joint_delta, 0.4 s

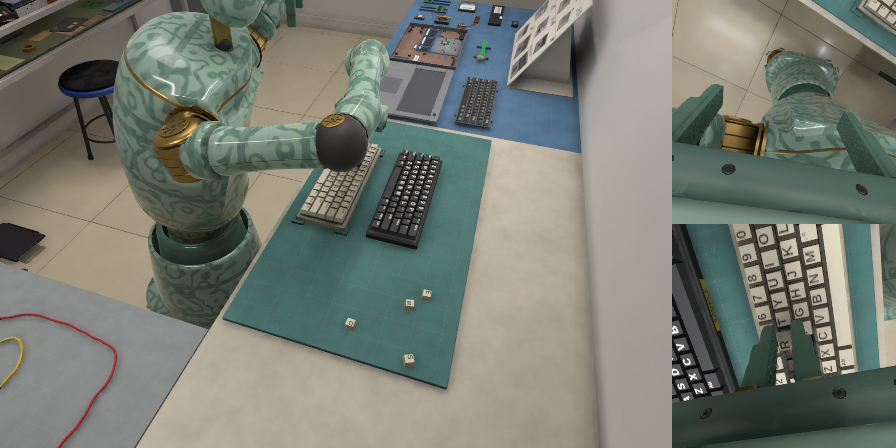R joints 125 18 -91 107 -119 131 -34, 463 -75 66, -7 -24 -97, -97 25 0, 15. L joints 157 43 -69 118 -89 146 -144, 301 176 292, 0 0 -100, 0 -100 0, 110. Torso joints 129. Base. Camera 479 -936 697, -5 71 -70, 100 7 0

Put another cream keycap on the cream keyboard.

R469501505507470504509496 L498500499501500499500500 B500500500
